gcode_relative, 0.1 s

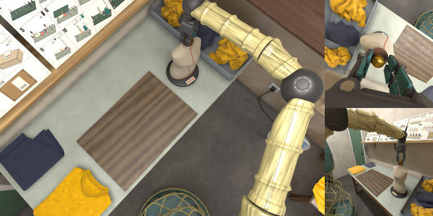R 888 -456 407, 0 0 -100, -55 84 0, 41. Base. Camera 375 -90 1452, 24 -11 -97, -43 -90 -1

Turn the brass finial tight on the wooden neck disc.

G91 G1 X-0.8 Y-0.9 Z-0.1 A0.0 B0.0 C0.4 S42.3
